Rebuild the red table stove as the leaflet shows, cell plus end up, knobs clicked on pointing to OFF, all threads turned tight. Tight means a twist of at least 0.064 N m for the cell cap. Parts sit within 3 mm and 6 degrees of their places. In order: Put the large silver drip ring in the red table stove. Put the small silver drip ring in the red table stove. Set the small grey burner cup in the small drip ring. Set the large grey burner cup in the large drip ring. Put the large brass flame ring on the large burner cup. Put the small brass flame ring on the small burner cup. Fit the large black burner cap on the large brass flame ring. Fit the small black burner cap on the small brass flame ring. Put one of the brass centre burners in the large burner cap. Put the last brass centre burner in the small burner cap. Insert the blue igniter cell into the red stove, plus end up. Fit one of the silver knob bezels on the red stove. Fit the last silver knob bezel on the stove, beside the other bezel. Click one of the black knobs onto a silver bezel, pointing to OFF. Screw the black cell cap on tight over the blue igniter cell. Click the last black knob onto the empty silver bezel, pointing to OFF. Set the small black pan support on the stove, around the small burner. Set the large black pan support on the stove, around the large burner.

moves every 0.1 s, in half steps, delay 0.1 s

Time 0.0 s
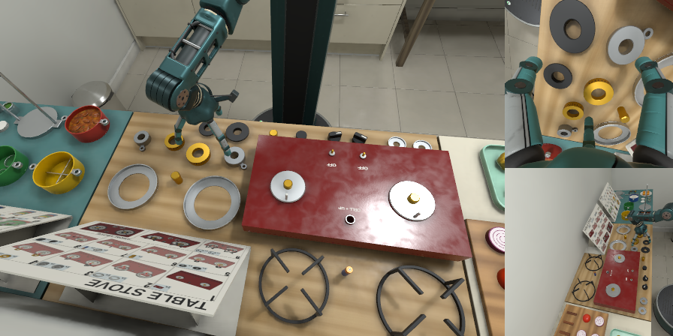C560 R459649365500600500470500404148t500416653i573542653m427542653e486568400

hold
Rt500498499i502501499m498501499
Rt500491495i508505495m492505495
Rt500483489i515509490m485509490
Rt500480486i519511487m481511487
Rt500483487i515509488m485509488
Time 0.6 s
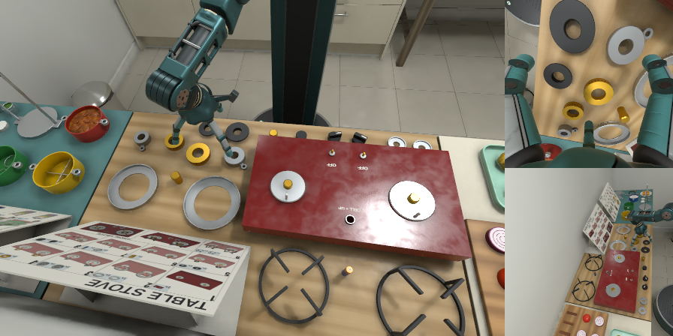C560 R459649365500600500470500404148t500404645i582548647m418548647e486568400

hold
Rt500497497
Ri502501499m498501499
Rt500504503i499500500m501500500
R496500493498500501500t500510508i494496504m506496504
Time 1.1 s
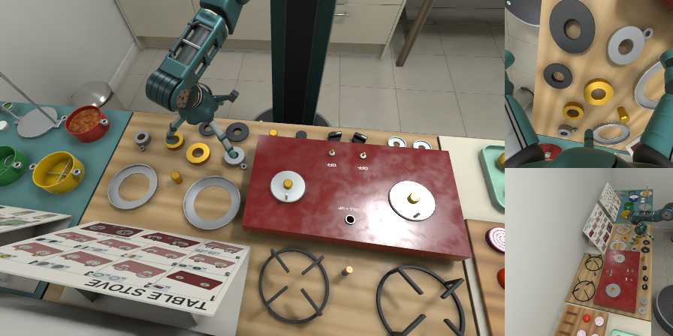C560 R459649365500600500470500404148t500391635i594554637m406554637e486568400

R490498483490498506500t500513510i489494508m511494508
R481490470485496510500t500511509i489494508m511494508
R476482460480496513500t500510507i491495507m509495507
R472462443472500517500t500508505
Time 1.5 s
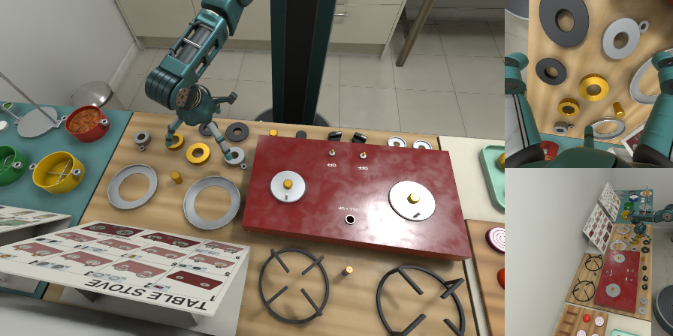C560 R457649361496600494472493404148t500403645i585549644m415549644e487570401

R470442429466504520500t500503501i495497503m505497503
R477426419463512521500t500501501i496497503m504497503
R488418416464520519500t500501500
R508418417463532513500t500499500i501500500m499500500
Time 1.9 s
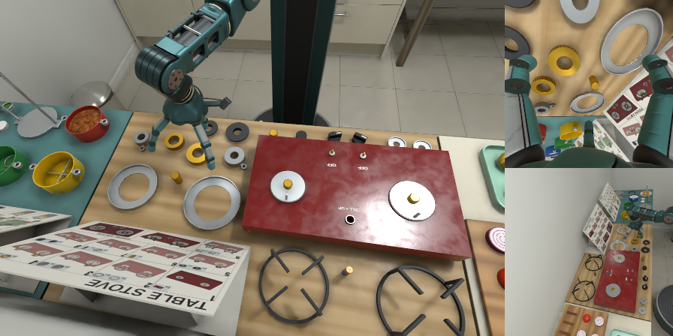C560 R450634344479593469470464412148t500410649i578545649m422545649e490573402

R529420417464546505500t500506502i491495504m509495504
R555432428469558492500t500501501i499499501m501499501
R580450443475566479500t500504501i493496503m507496503
R599474465488566470500t500499500i503502499m497502499
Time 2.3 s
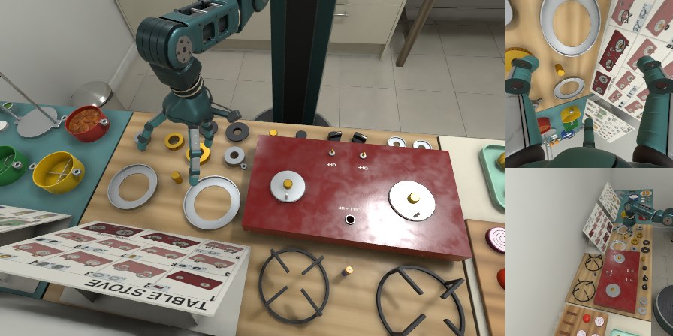C560 R456619328466584458447446435148t500413651i573542652m427542652e494572399

R612494485500564463500t500499500
R617504503509558461500
R620506514517552461500
R619504520521544462500
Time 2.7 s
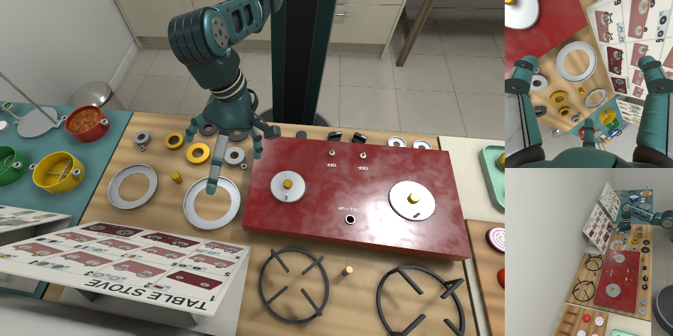C560 R479617324470591471412462471148t500412651i576544651m424544651e502572396

R617500526524540465500
R609496528525534468500
R593494523524526473500
R570494511515520481500
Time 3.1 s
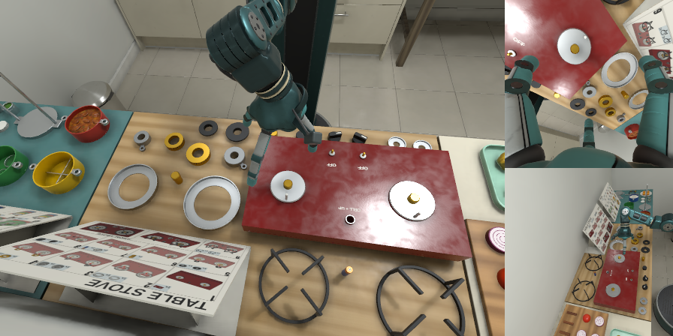C560 R508616330492600496400492498148t500412651i576544651m424544651e509572394

R545494494504516486500
R524496488498512491500
R508500494
hold
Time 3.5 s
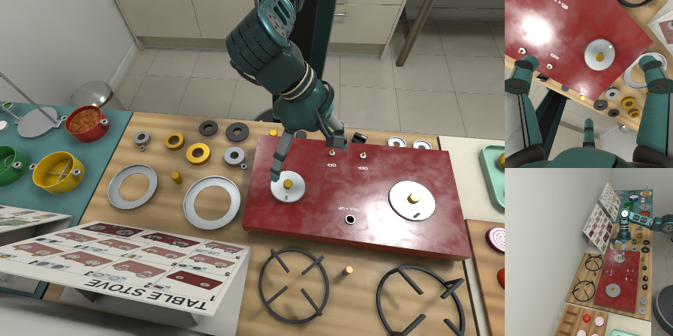C560 R517615330500600501400500508148t500412651i576544651m424544651e511572394

hold
hold
B500500505
B500500517
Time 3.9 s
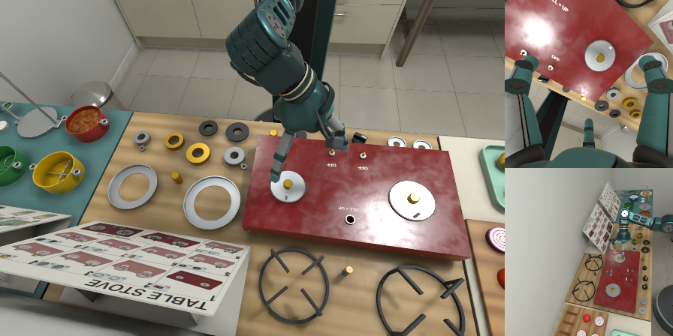C560 R517615330500600500400500508148t500412651i576544651m424544651e511572394

B500500534
R504500499 B500500550
B500500561
B500500567
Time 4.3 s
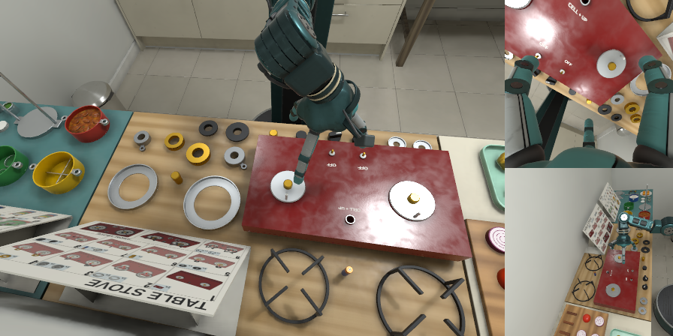C560 R530615329500600500400500499148t500412651i576544651m424544651e518572393

B500500567
B500500564
B500500555
B500500543
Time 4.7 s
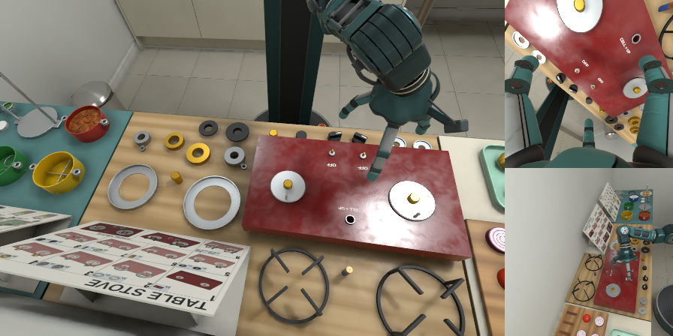C560 R560616332500600500402500479148t500412651i576544651m424544651e536572392

B500500527
R498500499 B502500510
R496500499 B511500500
B526500498
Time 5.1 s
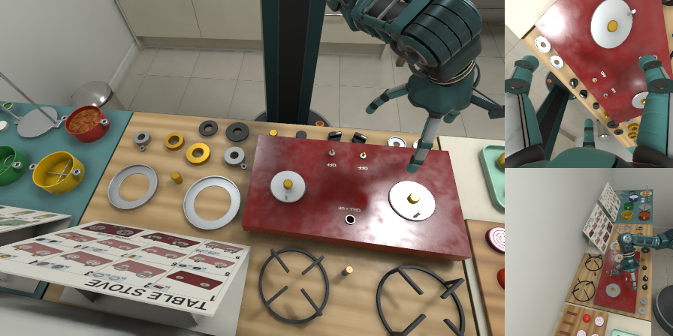C560 R573615335500600500404500471148t500412651i576544651m424544651e544572393

B540500499
B549500500
B549500500
B541500500
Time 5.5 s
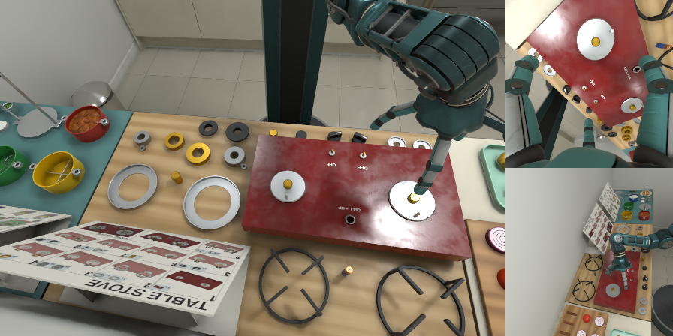C560 R573615320500600500404500471148t500412651i576544651m424544651e544572378

B526500500
B510500499
B501500493
B499500482
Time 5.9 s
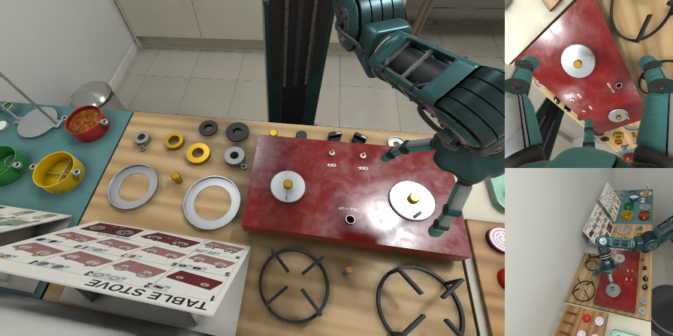C560 R574616306500600501404500471148t500412651i576544651m424544651e545572365

B499500469
R496504491 B500500458
B500500449
B500500440
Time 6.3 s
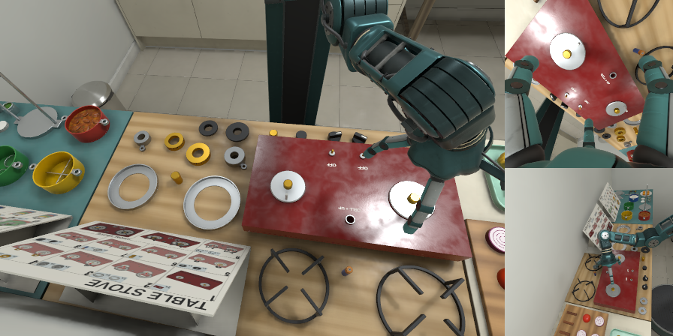C560 R563615305500600500402500479148t500412651i576544651m424544651e538572365

R496498505 B500500433
B500500428
B500500424
B500500421
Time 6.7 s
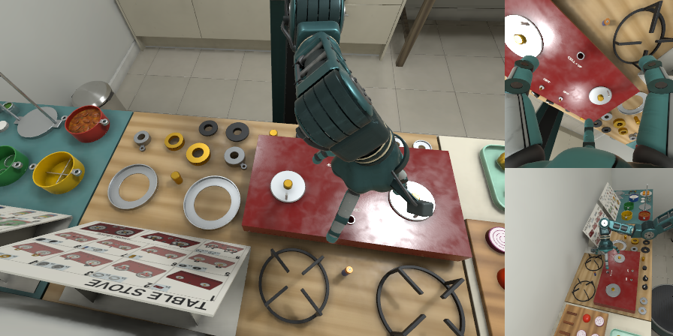C560 R533615302500600500400500498148t500412651i576544651m424544651e521572365

B500500421
B500500422
R499498502 B500500425
B500500430
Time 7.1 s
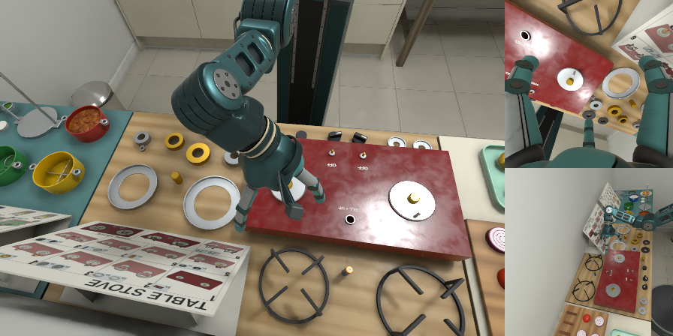C560 R493616306500600500403500525148t500412651i576544651m424544651e497572372

B500500437
B500500445
B500500454
R503500497 B500500464
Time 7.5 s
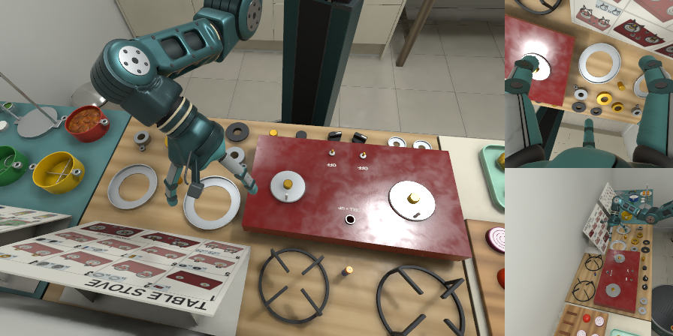C560 R470615315500600500409500540148t500412651i576544651m424544651e486572377

R502500499 B500500475
B500500487
R504500499
hold
